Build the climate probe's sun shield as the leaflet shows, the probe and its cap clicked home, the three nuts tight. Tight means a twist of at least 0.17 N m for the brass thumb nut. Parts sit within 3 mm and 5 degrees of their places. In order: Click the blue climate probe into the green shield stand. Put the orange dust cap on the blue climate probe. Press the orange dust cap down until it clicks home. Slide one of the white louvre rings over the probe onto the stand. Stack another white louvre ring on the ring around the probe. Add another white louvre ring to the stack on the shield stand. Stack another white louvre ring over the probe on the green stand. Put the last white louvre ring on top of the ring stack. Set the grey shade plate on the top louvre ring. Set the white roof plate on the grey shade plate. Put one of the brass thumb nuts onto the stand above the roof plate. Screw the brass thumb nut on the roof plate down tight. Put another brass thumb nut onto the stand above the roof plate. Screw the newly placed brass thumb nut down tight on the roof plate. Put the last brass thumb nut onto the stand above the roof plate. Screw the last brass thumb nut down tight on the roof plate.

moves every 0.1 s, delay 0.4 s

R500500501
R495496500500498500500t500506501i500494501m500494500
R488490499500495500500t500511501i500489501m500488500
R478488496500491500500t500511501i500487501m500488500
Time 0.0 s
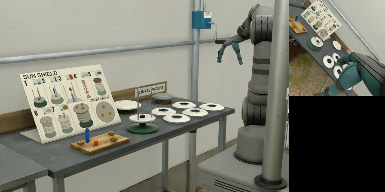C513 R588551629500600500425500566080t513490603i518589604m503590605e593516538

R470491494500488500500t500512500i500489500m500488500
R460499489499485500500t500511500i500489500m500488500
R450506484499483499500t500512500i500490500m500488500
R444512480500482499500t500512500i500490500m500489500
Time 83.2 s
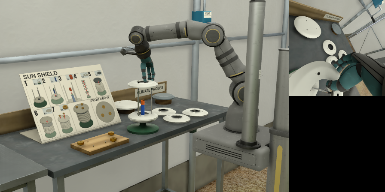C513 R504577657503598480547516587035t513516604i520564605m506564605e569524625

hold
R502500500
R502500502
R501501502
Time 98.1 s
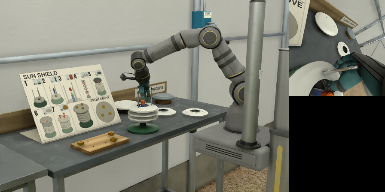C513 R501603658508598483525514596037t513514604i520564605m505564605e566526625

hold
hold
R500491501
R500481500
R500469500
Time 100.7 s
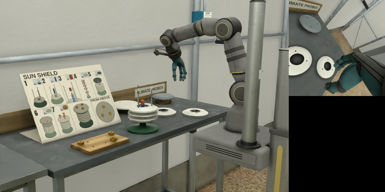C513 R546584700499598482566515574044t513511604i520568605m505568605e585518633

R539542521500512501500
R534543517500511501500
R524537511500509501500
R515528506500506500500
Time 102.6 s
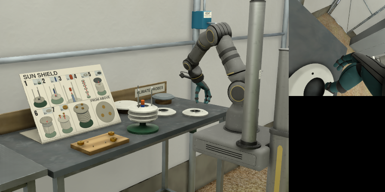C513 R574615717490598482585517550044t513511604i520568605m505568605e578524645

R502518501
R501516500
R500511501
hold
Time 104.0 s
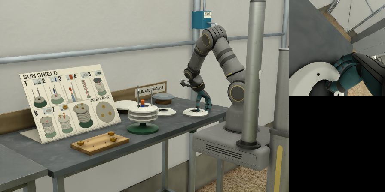C513 R575626718490598484585517550038t513514604i520565605m505565605e574528650

Rt500509499
R500499500i500497500m500497499
R500492500t500509498i500496499m500496499
R500483500m500495499
R499474500
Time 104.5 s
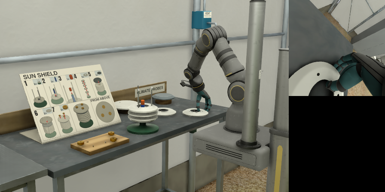C513 R575626718490598483585517550035t513516605i520563605m505564605e574528650

R498468500500499500500
R492459498500498500500
R486451494500496500500
R477446489500494500500
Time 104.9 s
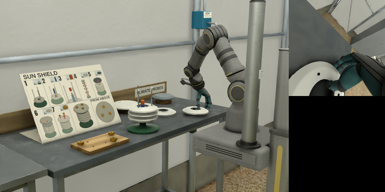C513 R575620718490598483585517550034t513516604i520563605m506563605e576526648

R471446484500493500500
R466449480500493500500
R464452477500493500500
R462456473500493500500
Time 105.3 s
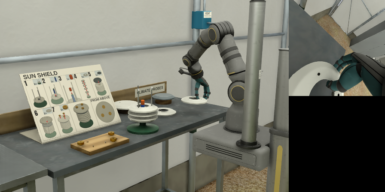C513 R571605716491598483582517554034t513516604i520563605m506563605e582521641

R460459470500493500500
R458463468499493500500
R457467466499493500500
R456471464499492500500t501508499
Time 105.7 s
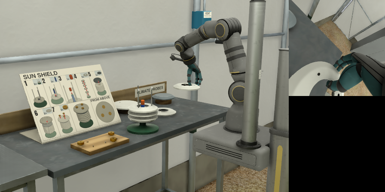C513 R556585706493598483576517562034t513516604i520563605m506563605e586518634

R455473462500492500500
R455477460500492500500
R454481459500491500500
R455486458500491500500
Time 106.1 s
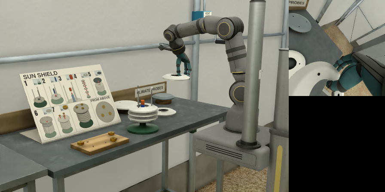C513 R542574695494598482571517568034t513516604i520563605m506563605e586518631

R454490457500491500500
R455496455500491500500
R456502456499490500500
R462511461499491500500
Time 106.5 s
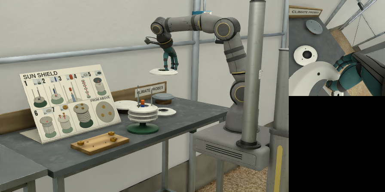C513 R526566680497598482563516576034t513516604i520563605m506563605e582519629

R469518468499492501500
R480523479500493501500
R489522488500495501500
R496514496500497500500
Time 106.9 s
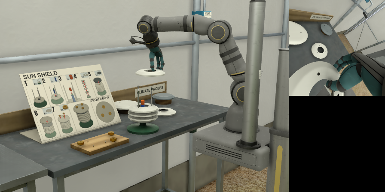C513 R510567663499598482554516583034t513516604i520563605m506563605e574522627

R499506500
R500501501
hold
hold
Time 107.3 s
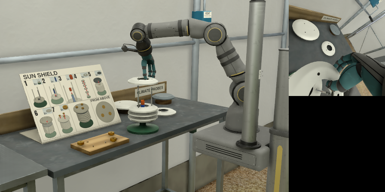C513 R504574657500598482548516586034t513516604i520563605m506563605e571523626

hold
hold
R501499502
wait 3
R500502501499499499500
R500504501
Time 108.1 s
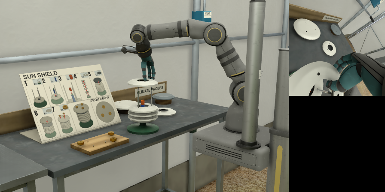C513 R504575657500598482548516587034t513516604i520563605m506563605e571523626

R500506500
R500507500500500499500
R501506500
R500504501
R500502502
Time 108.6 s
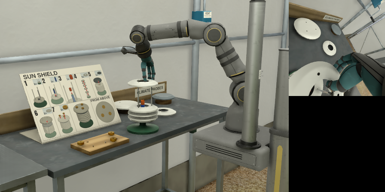C513 R504576657501598481547516587034t513516604i520563605m506563605e570523626

hold
R500501501
R501500500
R502501500
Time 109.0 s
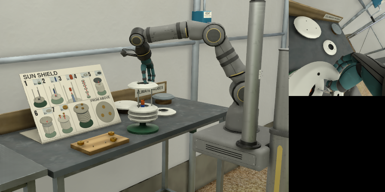C513 R504578657502598481547515587034t513516604i520563605m506563605e570524626

R502500501
R501501502
hold
R500500501
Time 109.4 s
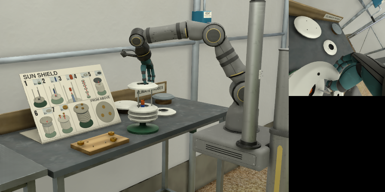C513 R504578657502598481547515587034t513516604i520563605m506563605e570524626

hold
hold
R501508501
R500516501499500499500
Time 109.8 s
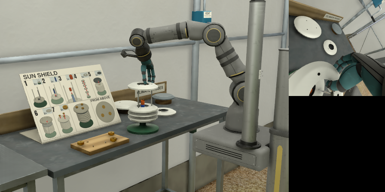C513 R504579657502598481547515587034t513516604i520563605m506563605e570524626

R500526501
R500530501499500499500
R501531501499500499500
R501529501
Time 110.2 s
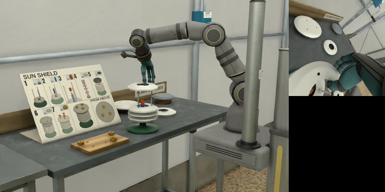C513 R504582657503598481547516587034t513516604i520563605m506563605e570524626

R500523501500500499500
R500517501
R500511501
R501509501t501506499i500497500m499497499
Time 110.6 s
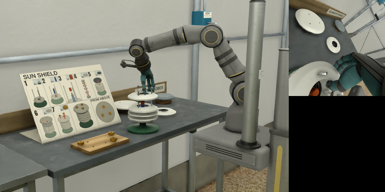C513 R504592657504598480547516587034t513516604i520563605m506563605e567525626

R501506501t500502500i500499500m500499500
Rt500499500i500501500m500501500
R501500502t500499500
Rt500498500i500502500m500502500
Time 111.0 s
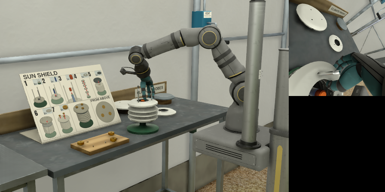C513 R504598657505598480547515587035t513516604i520563605m505563605e566526626

Ri500502500m500502500
Ri500501500
hold
hold
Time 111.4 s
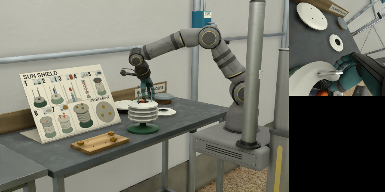C513 R504598657505598480547515587038t513514604i520564605m505564605e566526626

R500491500
R500481500
R500469501t500499500
R501462501i500501500m500501500
R501453502
R501448503t500498500i500502500m500502500
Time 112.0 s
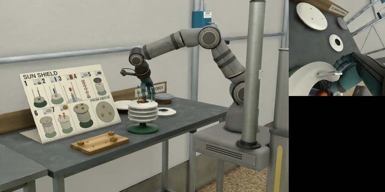C513 R504596657505598480547515587040t513513604i520566605m505566605e566526626

R503454510
R506467520500501500500
R510483536500502500500
R514495548501502500500
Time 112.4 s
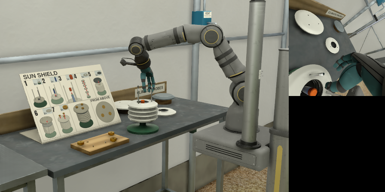C513 R504582657504598480547515587042t513512604i520566605m506567605e569524626

R517506556501502500500
R519513559501502500500
R520519558
R521524557501502501500
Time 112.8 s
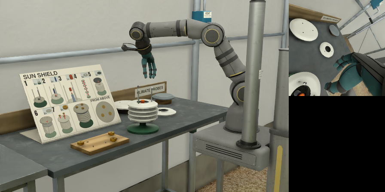C513 R507571668504598481549515586044t513511604i520567605m506568605e569524629

R521528554501502501500
R522531552501503501500
R522535550500502501500
R522538547500502501500
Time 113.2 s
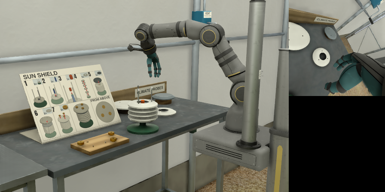C513 R514577689504598481551515585044t513511604i520567605m506568605e569525635

R521542544500502502500
R520545540500502502500
R519547535500502502500
R517546529500502502500
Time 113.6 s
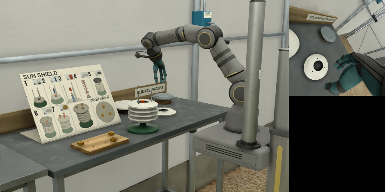C513 R522590708502598481553515583044t513511604i520567605m506568605e567529642

R512539519
R507529511500501501500
R503516504
hold
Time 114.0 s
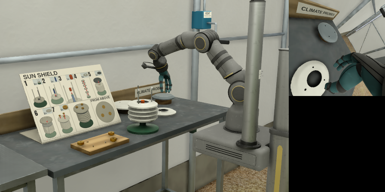C513 R528607721499598480555517582044t513511604i520567605m506568605e565534649

hold
hold
hold
R500500501
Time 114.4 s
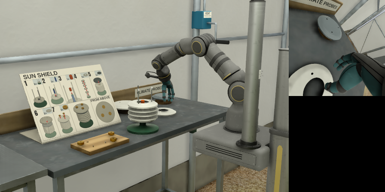C513 R530615724498598480556517581044t513511604i520567605m506568605e564537652

R501504502
R502513503
R502519504
R502521503
R502519502
R501518501
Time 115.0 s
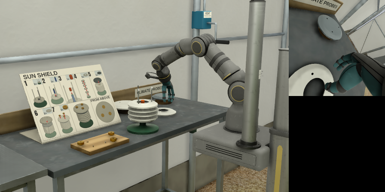C513 R530615724498598480556517581044t513511604i520567605m506568605e563537652

R501513501
R500508500
R500502500
hold
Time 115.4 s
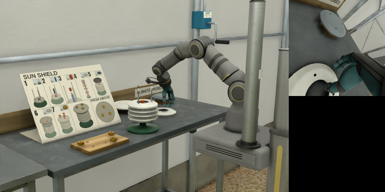C513 R531623725499598480556517581044t513511604i520567605m506568605e562540654

hold
hold
hold
hold
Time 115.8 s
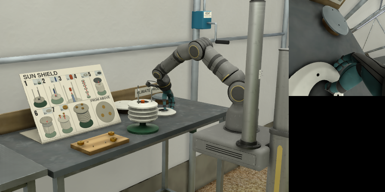C513 R531626725498598480556517581044t513511604i520567605m506568605e561541654

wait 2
R500501500t500503500i499499500m500499500
R501502500500501500500t500507499i499497500m500497499
Rt500505500i500495500m500495500
Rt500505500m500495500
Rt500499500i500496500m500496500
Rt500502500i500500501m499500500
Rt500507499i500499500m500499499
R500499500t500509499i500499500
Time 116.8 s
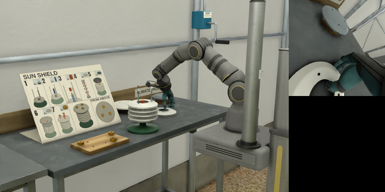C513 R531626725498598481556517581037t513515604i520565605m506565605e561541654

R500493500t500509499i500497500m500497500
R500484500i499496500m500496500
R500475500i499495499m500495499
R499469499
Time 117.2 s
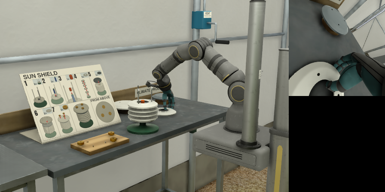C513 R531626725498598481556517581035t513516604i520564605m505564605e561541654

R497461496
R495453492
R492447486500499500500
R490444481
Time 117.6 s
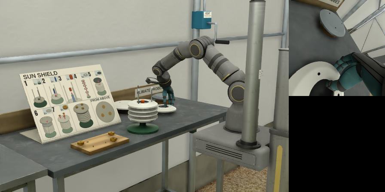C513 R531619725498598481556517581034t513516604i520564605m506564605e563538653

R488445476500499500500
R486447472499499500500
R485450467499499500500
R484454463499498500500
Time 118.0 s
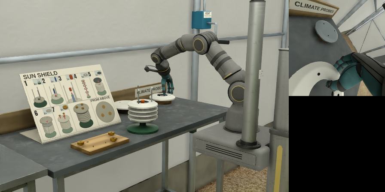C513 R528598719498598481556517581034t513516604i520563605m506563605e566532648

R482458458500498500500
R481462455
R481467452500499500500
R481472449500499500500
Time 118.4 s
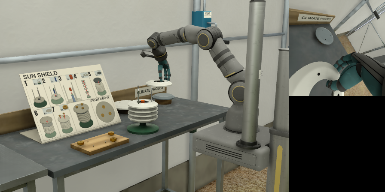C513 R523582709498598481555517582034t513516604i520563605m506563605e569527641

R480479446500498500500
R480485445500498500500
R479493444500498500500
R480501444499497500500
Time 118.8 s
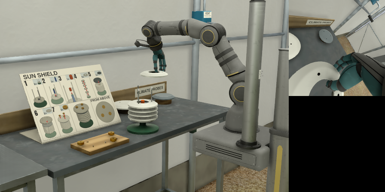C513 R516569691498598481553517583034t513516604i520563605m506563605e571524635

R482511449499497499500
R486518457500497500500
R491522471500498500500
R495520484
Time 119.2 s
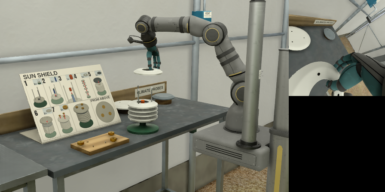C513 R508566670499598482551516585034t513516604i520563605m506563605e571523629

R498513495t501508499
R499506499
hold
hold
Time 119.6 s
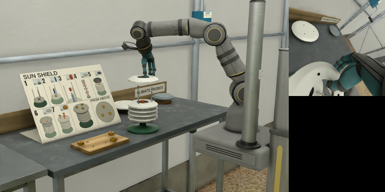C513 R504573658500598482548516586034t513516604i520563605m506563605e571523625

hold
hold
hold
R501499502
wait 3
R500501501499499500500
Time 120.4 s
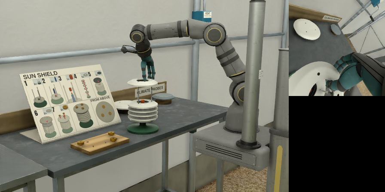C513 R504575657500598482548516586035t513516605i520563605m506563605e571523625

R499503500499498500500
R499506500499498500500
R500507500
R500506501
R500504501
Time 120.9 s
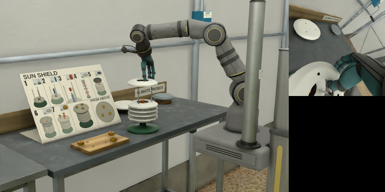C513 R504575657500598481547517587034t513516605i520563605m506563605e571523626

R500503502
hold
R500500501
R501500500
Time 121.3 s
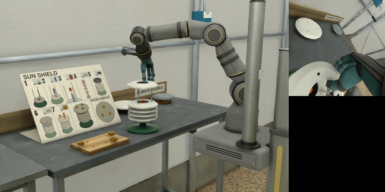C513 R504577657500598481546517587035t513516605i520563605m506563605e570523626

hold
R502501501
hold
R500501501
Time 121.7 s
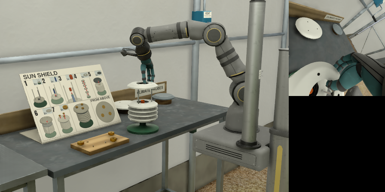C513 R504578657500598481546517587034t513516605i520563605m506563605e570523626

hold
hold
hold
hold
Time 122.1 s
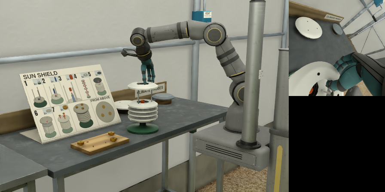C513 R504578657500598481546517587034t513516605i520563605m506563605e571523626

R501508501
R501517501
R500526501
R500529501
R501526501500501501500
